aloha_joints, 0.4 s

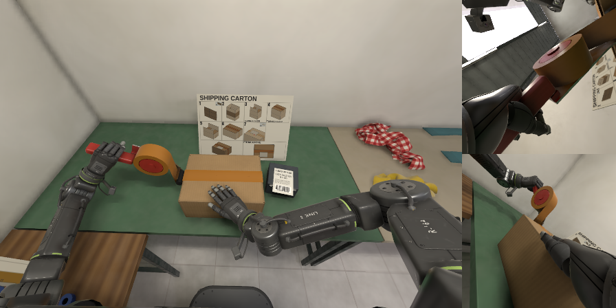R joints 60 33 -114 123 -18 -57 91, 375 28 870, 29 25 -92, 71 60 38, 25, tips 47 87 62, 22 121 81, 3 129 85, -15 121 82, -34 103 71. L joints 4 36 8 75 -20 66 14, 536 369 1030, 96 -24 11, 25 68 -69, 0, tips 12 -24 107, 17 -30 87, 4 -26 70, -11 -32 70, -17 -24 67. Torso joints 779. Base. Camera 129 2 1448, 66 1 -75, 2 -100 0
[0.073, 0.626, 0.138, 1.305, -0.342, 1.150, 0.251, 0.00, 0.012, -0.024, 0.107, 0.017, -0.030, 0.087, 0.004, -0.026, 0.070, -0.011, -0.032, 0.070, -0.017, -0.024, 0.067, 1.050, 0.584, -1.983, 2.150, -0.320, -1.002, 1.580, 0.32, 0.047, 0.087, 0.062, 0.022, 0.121, 0.081, 0.003, 0.129, 0.085, -0.015, 0.121, 0.082, -0.034, 0.103, 0.071, 0.779, 0.000, 0.000, 0.000]

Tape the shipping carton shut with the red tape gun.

[0.063, 0.565, 0.151, 1.318, -0.302, 1.119, 0.255, 0.00, 0.008, -0.042, 0.103, 0.017, -0.022, 0.078, 0.005, -0.023, 0.065, -0.012, -0.033, 0.066, -0.013, -0.022, 0.059, 1.061, 0.575, -1.989, 2.137, -0.267, -0.995, 1.570, 0.13, 0.047, 0.087, 0.062, 0.022, 0.117, 0.086, 0.002, 0.122, 0.092, -0.012, 0.110, 0.093, -0.034, 0.103, 0.072, 0.779, 0.000, 0.000, 0.000]
